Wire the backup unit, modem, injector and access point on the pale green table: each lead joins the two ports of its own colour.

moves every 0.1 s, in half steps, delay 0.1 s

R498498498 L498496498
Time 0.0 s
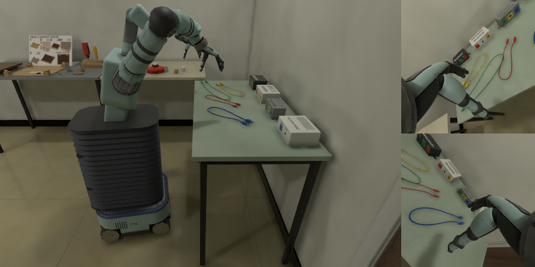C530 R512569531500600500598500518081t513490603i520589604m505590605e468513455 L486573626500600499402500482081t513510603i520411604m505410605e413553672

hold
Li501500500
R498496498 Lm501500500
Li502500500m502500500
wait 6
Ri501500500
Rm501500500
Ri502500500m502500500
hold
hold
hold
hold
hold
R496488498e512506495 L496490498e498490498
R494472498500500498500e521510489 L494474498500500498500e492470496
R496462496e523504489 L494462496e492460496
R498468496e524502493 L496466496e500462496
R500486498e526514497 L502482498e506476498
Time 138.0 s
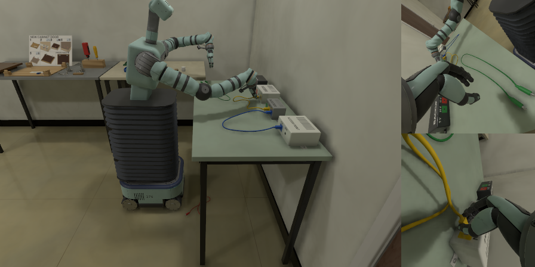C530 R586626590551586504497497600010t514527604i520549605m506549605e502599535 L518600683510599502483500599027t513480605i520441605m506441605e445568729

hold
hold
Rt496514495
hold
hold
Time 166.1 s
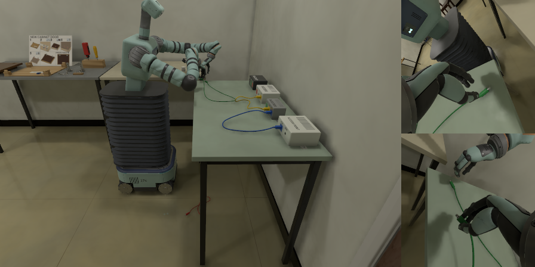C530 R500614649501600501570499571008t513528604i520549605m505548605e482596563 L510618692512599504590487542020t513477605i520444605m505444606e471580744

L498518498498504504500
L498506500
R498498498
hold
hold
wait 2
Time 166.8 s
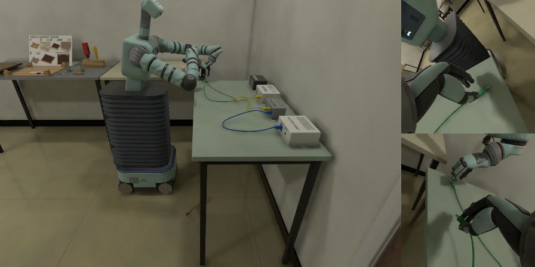C530 R500614649500600500570500571008t512529604i520549605m505549605e482596563 L510622692509600502592491539020t513477605i520444605m505444606e472582741

R498498500
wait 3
L498506498498500502500
L498518498496500506500
L500530498497500510500
L500538498495500510500
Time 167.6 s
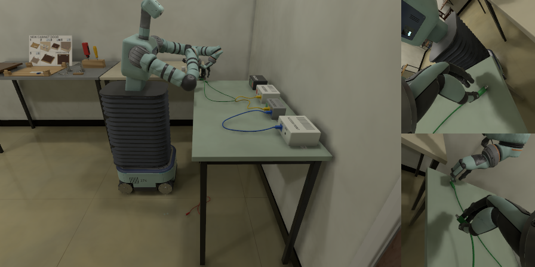C530 R500614649500600500570499571008t512529604i520549605m505549605e482596563 L510625692506600501592494539020t513477605i520444605m505444606e472583741

L498532498496500506500
L498522498
L498514498500500500500
L498508498
hold
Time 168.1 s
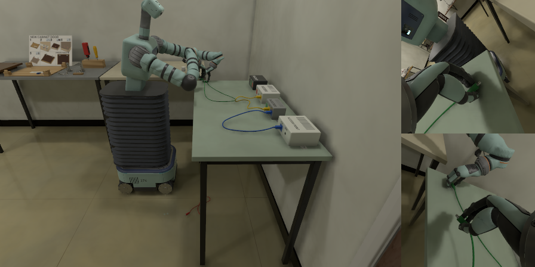C530 R500614649500600500570499571008t512529604i520549605m505549605e482596563 L510633692501600498592500539020t513477605i520445605m505445605e473588738

hold
Lt500494500i500504500m500505500
hold
Lm500505500
Lt500493499i500505500m500506499
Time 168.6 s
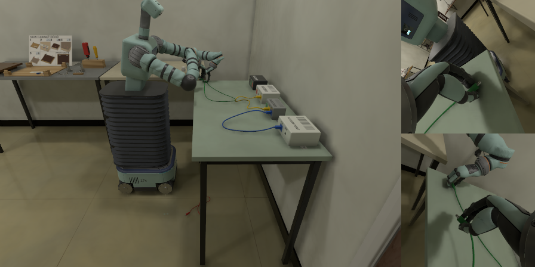C530 R500614649500600500570499571008t512529604i520549605m505549605e482596563 L510633692501600498592499539016t513476605i520447605m505448606e473588738

Lt500493499i500504500m500505500
Lt500492499i500504500m500505500
Lt500497499i500505500m501500500
Li500505500m500499499
Lt500493499i499501500m500502499
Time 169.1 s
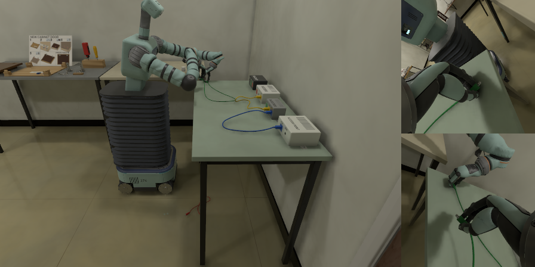C530 R500614649500600500570499571008t512529604i520549605m505549605e482596563 L511633692502600499592499539010t513475606i520452605m505453606e473588738

Lt500488497i499501498m499505498
Lt501484496i499502498m499507498
Li499504498
hold
hold
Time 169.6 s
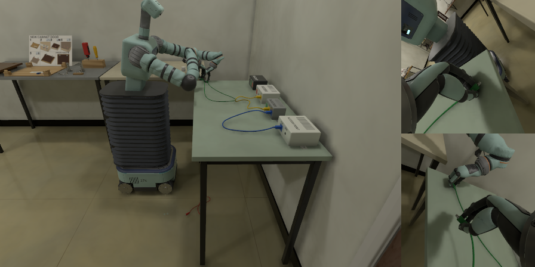C530 R500614649500600500570500571008t512529604i520549605m505549605e482596563 L511633692502600498592499539008t513474605i520453605m505454605e473588738

L496496498500500500500
R498496498 L496486498502500498500
R500490494500496500500 L496464498504500494500
R499484488498492502500 L494446496503498490500
R501474478498486502500 L493438488505492488500
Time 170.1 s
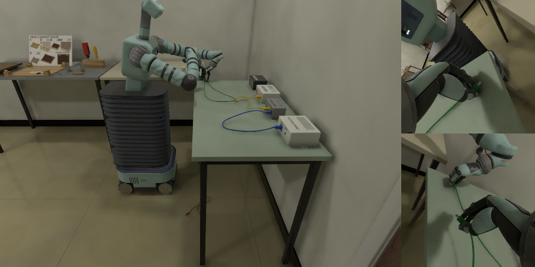C530 R501614649500600500569500572008t512529604i520549605m505549605e482596562 L510629692504600500592496539008t513473605i520453605m505453606e472586739

R506462468498480502500 L495438480507482488500
R508456461496476504500 L494434468509468485500
R510454457494472504500 L496430456511456485500e508474498
R510452457494472504500 L495428448511448487500
R510450457494472502500 L493426444509444489500
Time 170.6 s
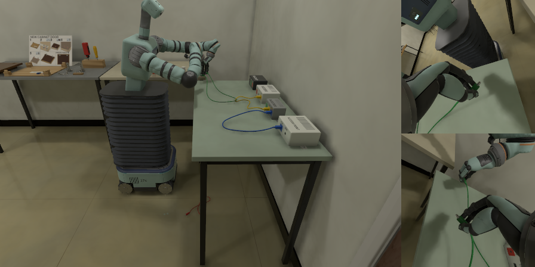C530 R503604640498600497554504584008t512529604i520549605m505549605e483588555 L510612685516598511579481558008t513473605i520453605m505453606e473577742

R508450458494472502500e501472480 L495426446506442494500
R508452458494472502500e501472484 L495424446502442498500
R508452458492472502500e501468484 L497424446498444502500
R508450458492472502500 L497426448494444504500m500507496
R510450457494472502500 L495430452490446503500
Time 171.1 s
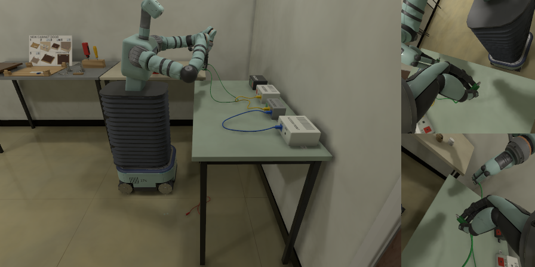C530 R505591628497599490529510595008t512529604i520549605m505549605e483579549 L509592670510596524536474589008t513473605i520453605m505453606e478563738

R508452460494472502500 L496436458488452503500
R506454464494474500500 L496452470488466501500
R506460468494478500500 L497470484492480500500
R505472476496484500500 L498486494496490500500
R501482486498490500500
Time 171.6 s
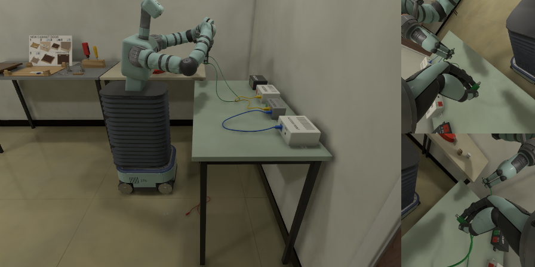C530 R508579617499599484504516599008t512529604i520549605m505549605e483569545 L508578660500598518501482598008t513473605i520453605m505454605e478555735

R500490494498496500500
hold
hold
hold
hold
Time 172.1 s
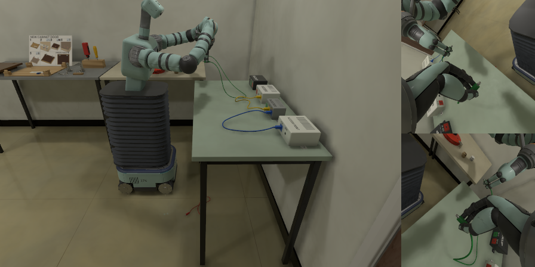C530 R509577615500599483499517599008t512529604i520549605m505549605e483567545 L508577660500599517499483599008t513473605i520453605m505454605e478554736

hold
hold
L498498502
hold
Rt502511496m500494497
hold
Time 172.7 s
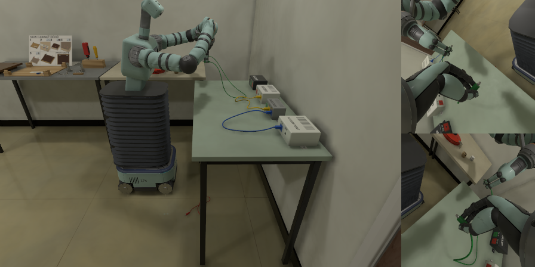C530 R509577615500599483499517599008t512529604i520549605m505549605e483567545 L508577661500599517499483599008t513473605i520453605m505454605e478555736

B499500500
B493498500
B481494500
B468490500
B457487501
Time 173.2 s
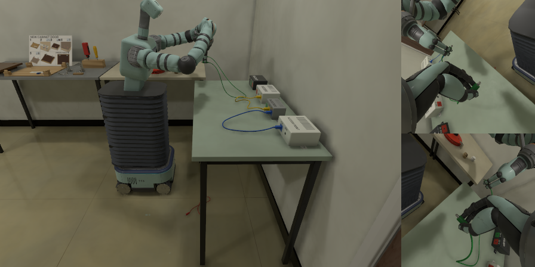C530 R505578614499599483499517599008t513529604i520549605m506548605e479567543 L504578659499599517499483599008t513473605i520453605m505454605e474555735

B449485501
B444483500
B444483500
B446484500
B452486500
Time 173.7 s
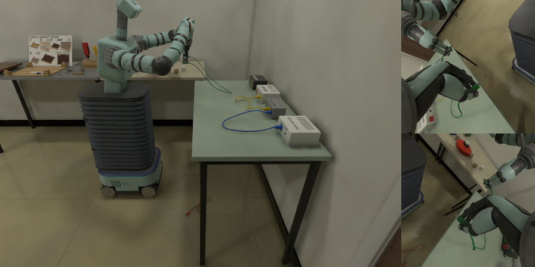C530 R473577605500599483499517599008t513529604i520549605m506549605e451567535 L473577650500598517499483598008t513473605i520453605m505454605e446554726

B461488500
B473492501
B486496501
B497495500
B501486499
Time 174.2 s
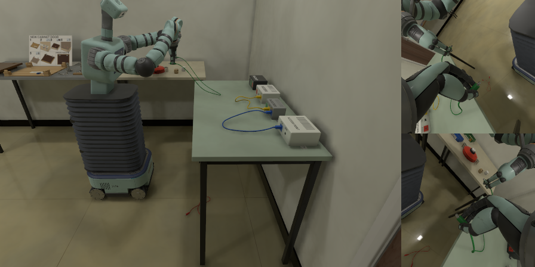C530 R458577600500599483499517599008t513529604i520549605m506549605e433567530 L457577645500598517499483598008t513473605i520453605m505454605e428555720

B501474500
Lt500487496 B500461500
B500451500
B500444500
B500440500
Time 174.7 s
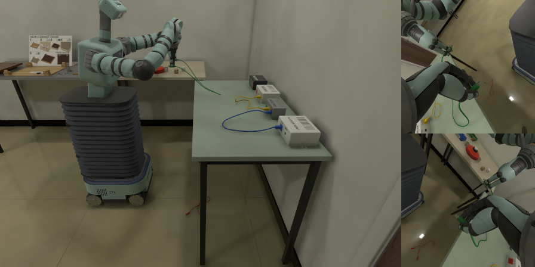C530 R458577580500599483499517599008t513529604i520549605m506549605e433567512 L458577625500598517499483598008t513473605i520453605m505454605e428554704

L502500504 B500439500
B500442500
B500448499
B500456499
B500467500
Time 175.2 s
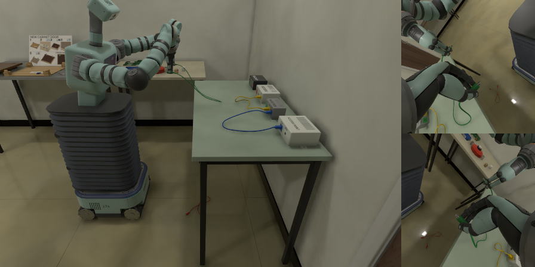C530 R459577548500599483499516599008t513529604i520549605m506549605e433567481 L459577593500598518499482598008t513473605i520453605m505454605e428555672

B500480500
hold
hold
hold
hold
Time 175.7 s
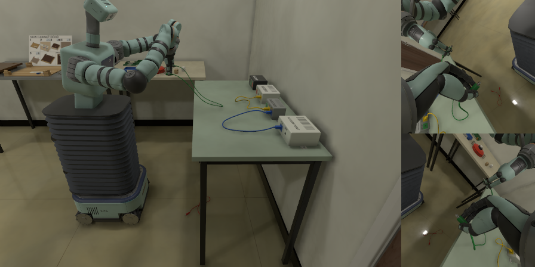C530 R459577543500599483499517599008t513529604i520549605m506549605e434567472 L459577588500599517499483599008t513473605i520453605m505454605e428555663

hold
hold
hold
hold
hold
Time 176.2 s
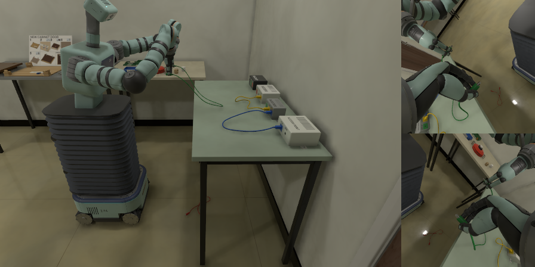C530 R459577542500599483499517599008t513529604i520549605m506549605e433567471 L459577587500598517499483598008t513473605i520453605m505454605e429555662

hold
hold
B499500500
B492500500
B479500499
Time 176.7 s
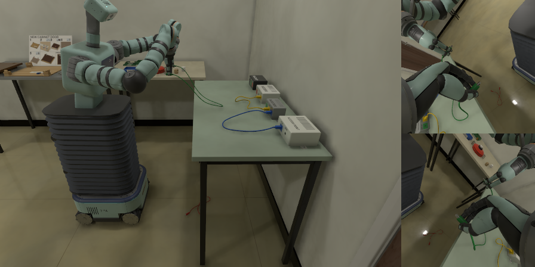C530 R459577542500599483499517599008t513529604i520549605m506549605e433567471 L459578587500598517499483598008t513473605i520453605m505454605e428555662

B465500499
B454500499
Lt499487496m499508496 B446500499
B443500498
B444500498
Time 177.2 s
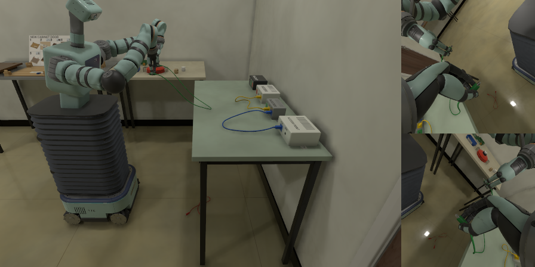C530 R435577541500599483500517599008t513529604i520549605m506549605e412566470 L434577586500599517500483599008t513473605i520453605m505454605e408554662

B451500499
B460500499
B473500499
B487500500
hold
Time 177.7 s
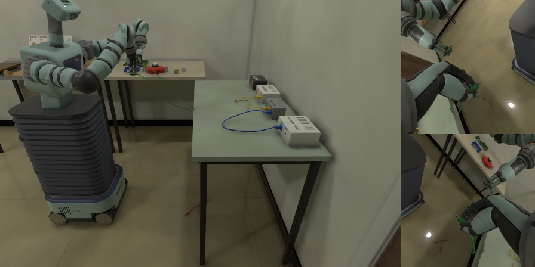C530 R412577541500599483500517599008t513529604i520549605m506549605e388567470 L412577586500598517500483599008t512473605i520453605m505454605e385555661

hold
hold
hold
hold
hold
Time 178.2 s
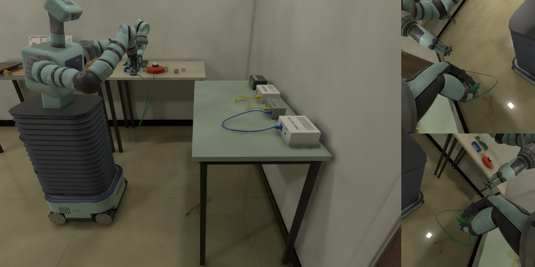C530 R414577541500599483500517599008t513529604i520549605m506549605e387567470 L413577586500599517500483599008t512473605i520453605m505454605e384555662

hold
Rt500511497m499493497
hold
hold
hold
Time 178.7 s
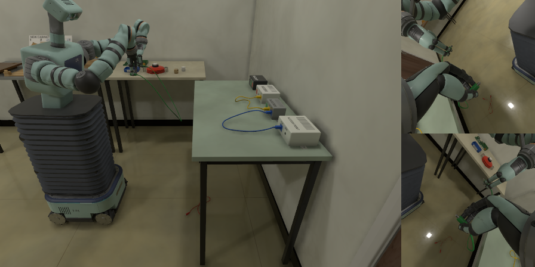C530 R414577541499599483500517599008t512529604i520549605m505548605e387567470 L413578586500598517500483599008t512473605i520453605m505454605e384555661

hold
hold
hold
hold
hold
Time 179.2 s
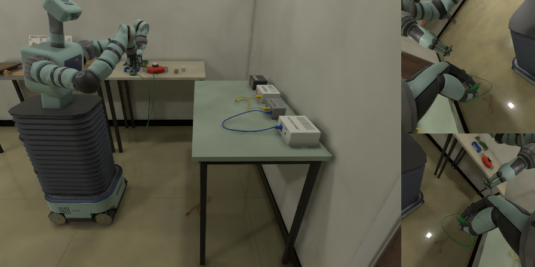C530 R413577541500599483500517599008t512529604i520549605m505548605e387567470 L413577586500599517500483599008t512473605i520453605m505454605e384555661

hold
hold
hold
hold
hold
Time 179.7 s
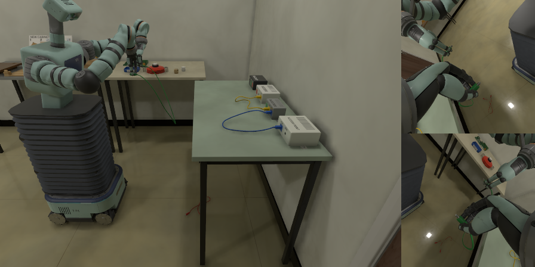C530 R413577541500599483500517599008t512529604i520549605m505548605e387567470 L413577586500599517500483599008t512473605i520453605m505454605e384555661

hold
hold
hold
hold
hold
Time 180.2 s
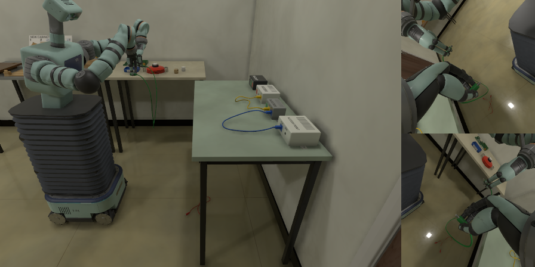C530 R413577541500599483500517599008t512529604i520549605m505548605e387567470 L413577586500599517500483599008t512473605i520453605m505454605e384555661

hold
hold
hold
hold
hold
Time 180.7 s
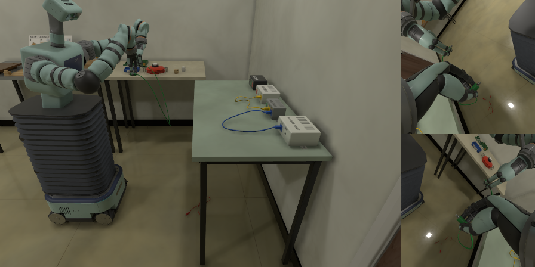C530 R413577541500599483500517599008t512529604i520549605m505548605e387567470 L413577586500599517500483599008t512473605i520453605m505454605e384555661

Lt501488496
hold
hold
hold
hold
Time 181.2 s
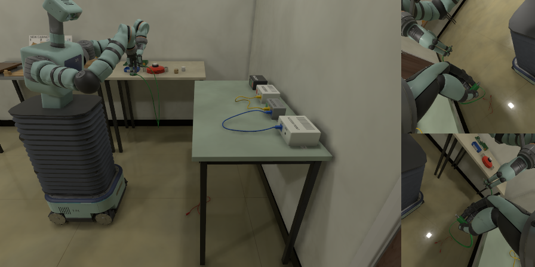C530 R413577541500599483500517599008t512529604i520549605m505548605e387567470 L413577586500599517500483599008t513473605i520453605m505454605e384555661

hold
hold
hold
hold
hold
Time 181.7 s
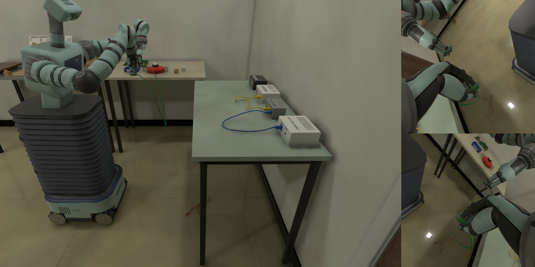C530 R413577541500599483500517599008t512529604i520549605m505548605e387567470 L413577586500599517500483599008t513473605i520453605m505454605e384555661

R498506500e502500496 L498506500
R500520500e503500488 L500520500e508518502
R502532500500500502500e507510486 L502532500500500502500e512530503
R502542500e511522485 L502542500e516542503
R500552500e511534485 L502550500e516552505
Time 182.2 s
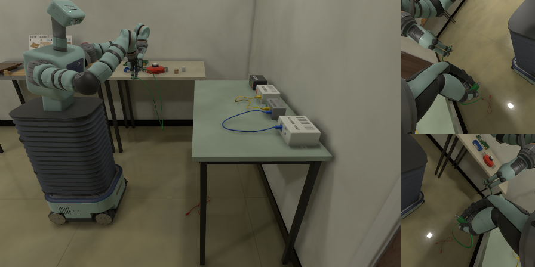C530 R414583541499599483500517599008t512529604i520549605m505548605e388567468 L414584586499598517500483598008t513473605i520453605m505454605e385558662

R500550500e511538487 L500552500500500500500e516552505
R498538500e514534491 L496538500e514544505
R496534500500500502500e516536493 L496534500e516542503
R496534500t502511496e516538495 L498536500e518544503
R498536498e516538493 L498536500e518546503
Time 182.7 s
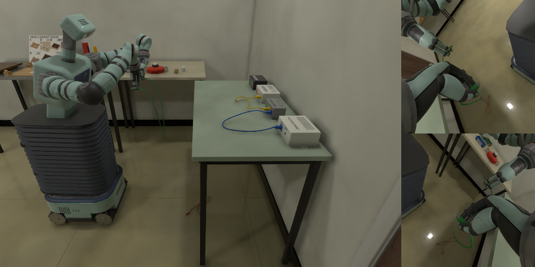C530 R414597541498599483500517599008t512529604i520549605m505548605e391577464 L414597586499598517500483598008t513473605i520453605m505454605e389571664

R498536500e516540493 L498536500500500502500e518546503
R498532500e518538495 L498532500e518544503
R498534500e518540495 L496534500e518546503
R498534500e518542495 L496534500e520548503
R496534500e518540495 L496534500e520548503
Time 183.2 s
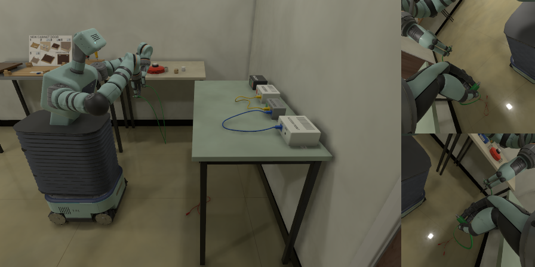C530 R415608541498599483500517599008t513529604i520549605m505548605e395587462 L414608586498598517500483598008t513473605i520453605m505454605e394583666

R494532500e518540495 L496534500500500498500e520548503
R494524500500500498500e518536497 L496524500e520542501
R494512498e514526499 L492510500500500498500e516530499
R492498498500500498500 L492498500
hold
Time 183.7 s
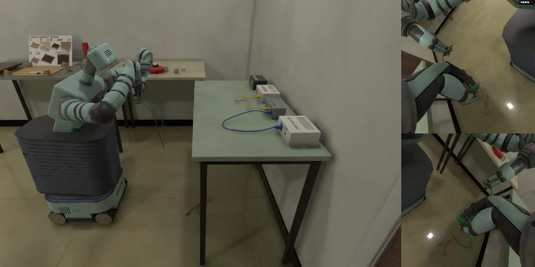C530 R414615541499599483500517599008t513529604i520549605m505548605e399596461 L414615586499598517500483598008t513473605i520453605m505454605e398594666

hold
hold
hold
L500500498500500500500
L498498498
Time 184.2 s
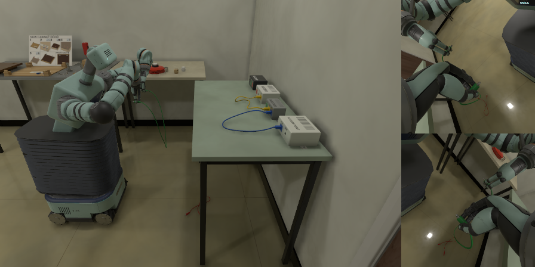C530 R413615541499599483500517599008t513528604i520549605m505548605e399595461 L413615586499598517500483598008t513473605i520453605m505454605e398594666

hold
hold
hold
hold
hold
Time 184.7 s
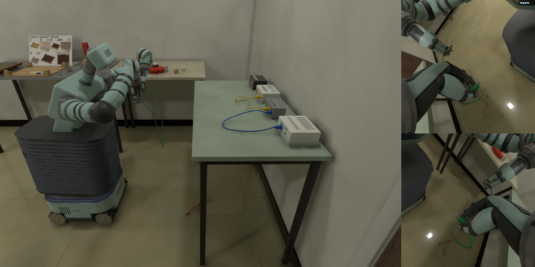C530 R413615541499599483500517599008t513528604i520549605m505548605e399595461 L413615586500598517500483598008t513473605i520453605m505454605e398594666

hold
hold
hold
hold
hold
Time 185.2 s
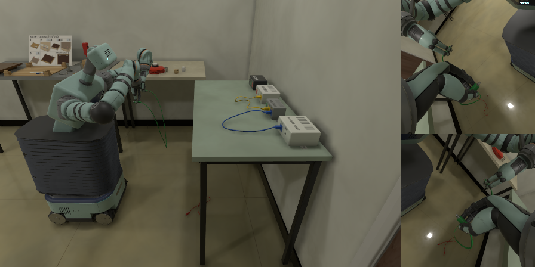C530 R413615541499599483500517599008t513528604i520549605m505548605e399595461 L413615586500598517500483599008t513473605i520453605m505454605e398594666

Rt500511497m500494497
hold
hold
hold
hold
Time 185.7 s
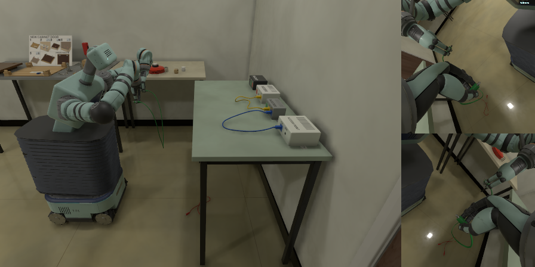C530 R413615541499599483500517599008t512528604i520549605m506548605e399595461 L413615586500598517500483599008t513473605i520453605m505454605e398594666

hold
hold
hold
hold
hold
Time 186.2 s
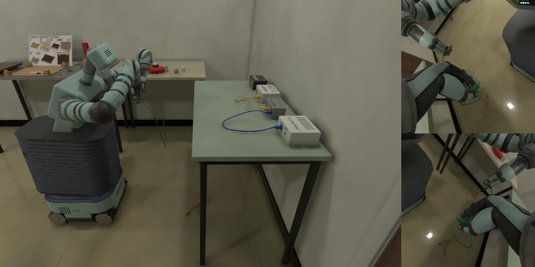C530 R413615541499599483500517599008t512528604i520549605m506548605e399595461 L413615586500598517500483598008t513473605i520453605m505454605e398594666

hold
hold
hold
hold
R500510502 L500510500
R504526502500500498500 L504526502500500498500
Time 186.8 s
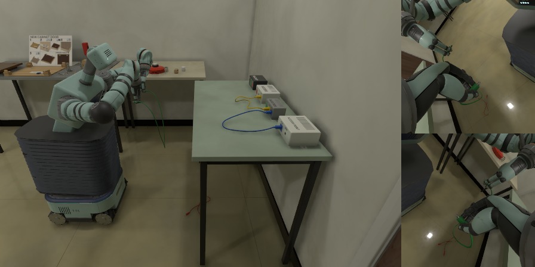C530 R413615541499599483500517599008t512528604i520549605m506548605e399595461 L413615586500599517500483599008t513473605i520453605m505454605e398594666

R510550499 L510550501
R514570499500500498500 L514570499
R516584501 L518584499500500498500
R518592501500500498500 L518592499
R518594501500500496500 L518594501500502498500t499488497
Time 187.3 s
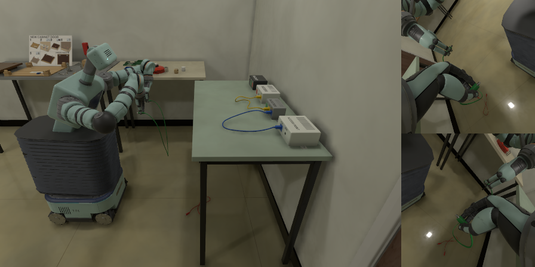C530 R417634541500599483500517599008t512528604i520549605m506548605e400606459 L417634586501599517500483599008t513473605i520453605m505454605e399604668

R518594501 L518594501500502496500
R518594501t502512496i499496499 L518594499
R518594501500500496500 L518594499
R518594499 L520594501500500496500
R518594499 L520594501
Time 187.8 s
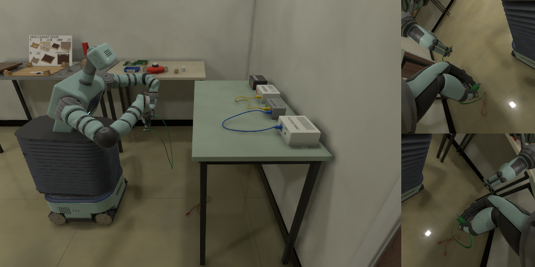C530 R423661541503598483500517598008t513529604i520550606m506548605e398623459 L423661586503598517500483599008t512474605i520453605m505454605e398621668

R520594501500498496500 L518594499
R520594501 L518592499500500496500
R518594501 L520592501
R518594501500500496500 L520594501
R520594501 L520594499500500496500
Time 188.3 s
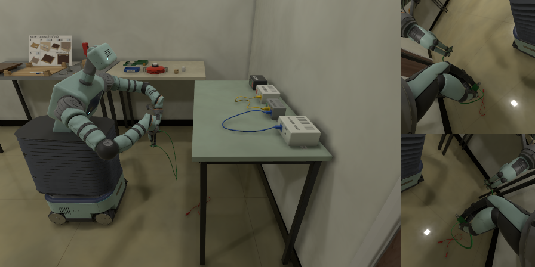C530 R429688541504598483500517598008t513529604i520550606m506548605e395640462 L429689586504598517500483599008t512474605i520453605m505454605e395638666

R520594501 L520592499
R518592501500500496500 L520592501
R518592501 L520594501500500496500
R520594501502500496500 L520594499t501487496
R520592501 L520592499500500496500
